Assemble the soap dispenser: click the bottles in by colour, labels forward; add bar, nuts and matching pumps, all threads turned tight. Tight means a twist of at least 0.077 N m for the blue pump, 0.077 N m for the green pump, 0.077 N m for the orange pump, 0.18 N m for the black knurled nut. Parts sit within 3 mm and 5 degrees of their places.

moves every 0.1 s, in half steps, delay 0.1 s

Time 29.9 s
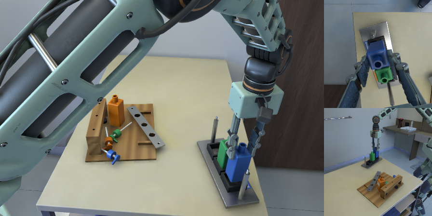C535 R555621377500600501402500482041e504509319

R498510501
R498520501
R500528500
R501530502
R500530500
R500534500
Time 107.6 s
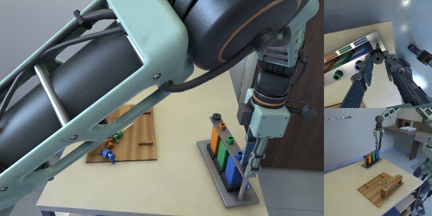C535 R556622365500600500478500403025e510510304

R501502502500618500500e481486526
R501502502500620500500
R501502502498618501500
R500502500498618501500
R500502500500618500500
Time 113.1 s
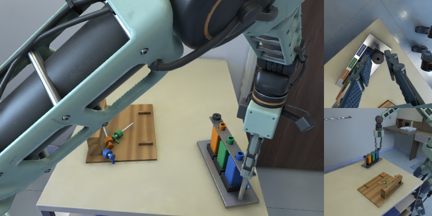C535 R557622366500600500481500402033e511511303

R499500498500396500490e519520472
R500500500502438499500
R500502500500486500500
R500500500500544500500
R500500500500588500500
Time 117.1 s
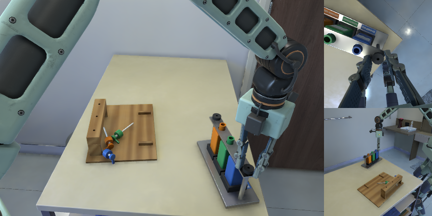C535 R557622366501600500585499448032e487505339

R500500500500390500500
R500500500500388500500
R502500499500390500500
R500500500500388500500
R500500500500390500500e523496466
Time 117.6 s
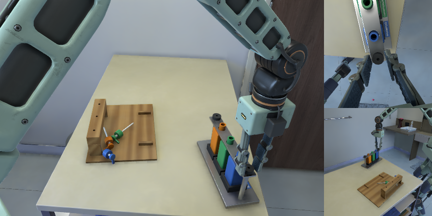C535 R557622365501600500589499546032e491504332

R500500500500390500500
R502500499501388502500
R500500500501388502500
R500500500500390500500
R498500501500390500500
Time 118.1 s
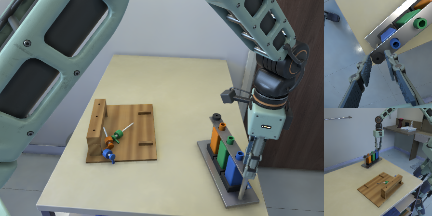C535 R557622366501600501495499600032e497503323

R498500501500390500500
R500500500500388500500
R500500500500388500500
R500500500500390500500
R500500500500388500500
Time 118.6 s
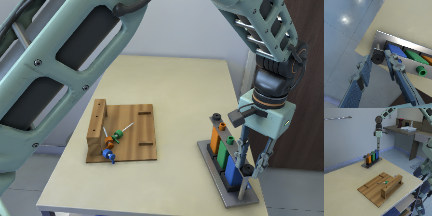C535 R557622366500600500412500547032e501505317

R500500500500388500500
R500500500500390500500e524514468
R500500500500390500500
R500500500500390500500
R500502500500388500500
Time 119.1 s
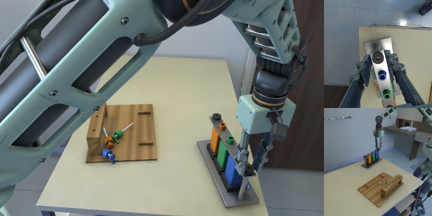C535 R557622366500600500410500457032e507508309

R500502500500388500500
R500500500501388502500
R500500500500390500500
R500500500500390500500
R497500500500396500491
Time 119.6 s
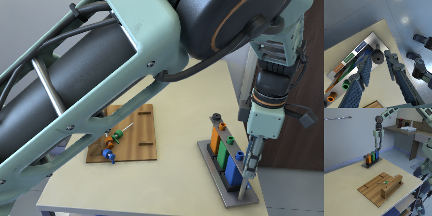C535 R557622366501600500491500400032e512512302

R500500500500436500500
R500502500500486500500
R501500502500544500500
R501500502500588500495e489488515
R501500502500608500500
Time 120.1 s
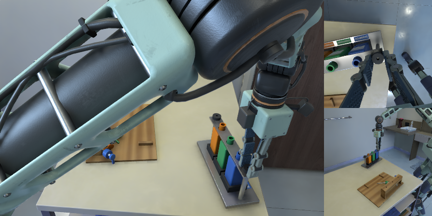C535 R557622365500600500497500400026e512512302

R500500500500612500500
R500500500500612500500
R500502500500610500500
R500502500500610500500
R500502500500612500500
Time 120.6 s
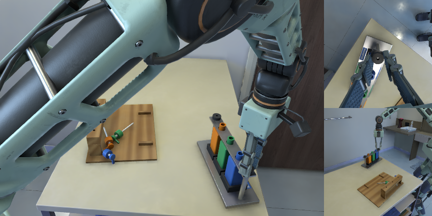C535 R557622366500600501412500452025e507507309

R500502500498612501500
R500500500498610501500
R500500500498610501500
R500502500498610501500
R500502500498610501500
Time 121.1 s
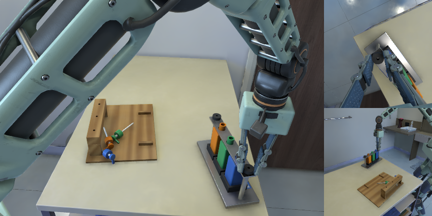C535 R557622366500600501409500542025e501505317

R500502500498610501500e485496523
R500500500500610500500
R500500500500612500500
R500500500500612500500
R500500500500610500500
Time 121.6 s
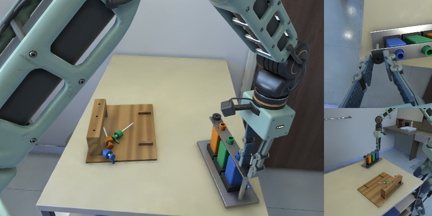C535 R557622366500600501490499599025e496503324

R500500500500610500500
R500500500498610501500
R500500500498612501500
R500500500499612498500
R498500501497610500500e484504526
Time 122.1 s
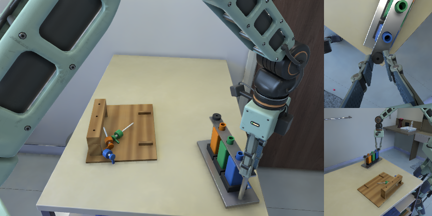C535 R557622365501600501586499551025e491503332

R500500500498610501500
R500500500500610500500
R500500500500610500500
R501500502500612500500
R501500502500604500500
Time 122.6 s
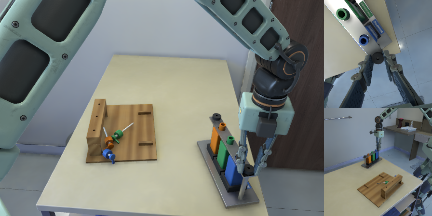C535 R557622365501600501588500452025e487505339

R501500502500564500500
R501500502500522500500
hold
R501500502500500500500
hold
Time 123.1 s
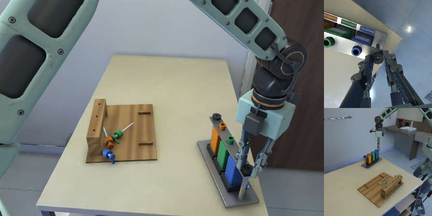C535 R557622366501600500570500429025e485506341

hold
R501500502500496500510
R501500502500488500507
R501500502500452500500
R500500497500414500500
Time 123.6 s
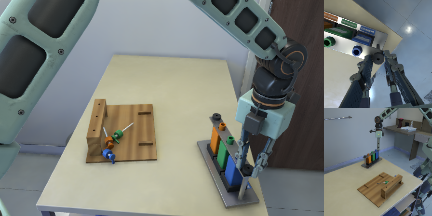C535 R557622366501600500575499434033e486506340

R500500497500394500500
R499500498500388500500
R500500500500388500500
R500500500500390500500
R501500502500388500500
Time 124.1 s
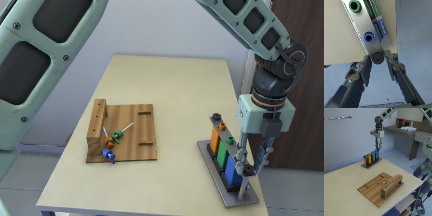C535 R557622366501600500593499537033e490504333

R500500500500390500500
R500500500500390500500
R500500500501388502500e524500465
R500500500501390502500
R502500499500390500500
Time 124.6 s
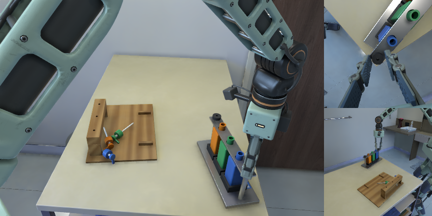C535 R557622366500600501516499599033e496503325

R498500501500390500500
R498500501500390500500
R500500500500390500500
R500500500500388500500
R500500500500388500500
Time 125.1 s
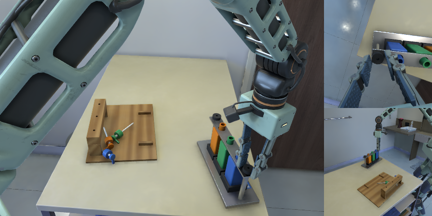C535 R557622366500600500430500572033e500504318

R500500500500390500500
R500502500500390500500e524512468
R500502500500388500500
R500500500500390500500
R500500500500390500500
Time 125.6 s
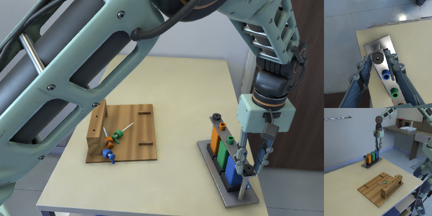C535 R557623366500600500403500476033e506507310

R500500500500390500500
R500500500500388500500
R498500501500388500500
R499500498500390500500
R500500500501390502500
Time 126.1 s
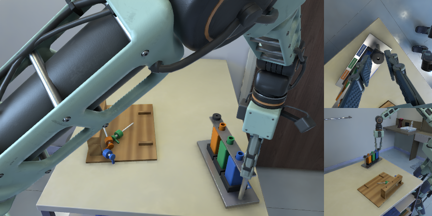C535 R557622366501600500471500404033e511511303

R500500500501398502490
R500500500500436500500
R500502500500486500500
R500502500500544500500e496496505
R500502500500588500500
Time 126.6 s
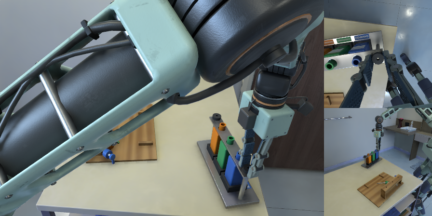C535 R557623365500600500516500401025e513513301

R500502500500610500496
R500502500500612500500
R500502500500612500500
R500502500498610501500
R500502500498612501500
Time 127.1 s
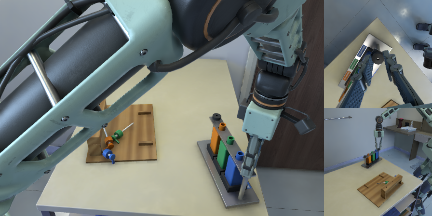C535 R557623365500600501431501428025e507508308

R500502500498610501500
R500502500498610501500
R500502500498610501500e486492525
R500502500498612501500
R500502500498612501500
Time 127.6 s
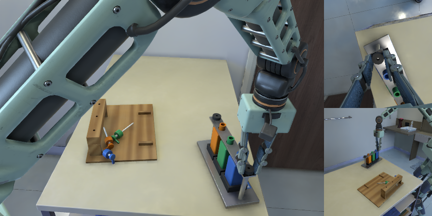C535 R557623365500600501403500523025e503505315

R500502500500610500500
R500502500500610500500
R500502500500610500500
R500502500498610501500
R500502500498612501500
